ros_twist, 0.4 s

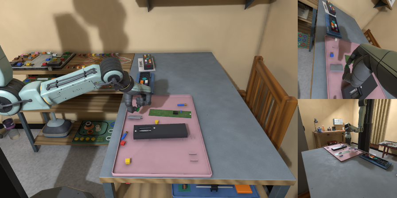R 530 64 862, 1 0 -100, 80 61 0, 1, tips 22 41 129, 24 70 131, 8 52 83, -13 49 74. Camera 433 -659 1359, 17 84 -52, 98 -22 -3

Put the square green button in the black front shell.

twist: {linear: {x: 0.066, y: 0.263, z: 0.000}, angular: {x: 0.00, y: -0.01, z: 0.40}}
gripper: {position: 0.000}
thumb: {thumb_x: 0.000, thumb_y: 0.000, thumb_z: 0.000}
index: {index_x: 0.000, index_y: 0.000, index_z: 0.000}
middle: {middle_x: 0.000, middle_y: 0.000, middle_z: 0.000}
ring: {ring_x: 0.000, ring_y: 0.000, ring_z: 0.000}
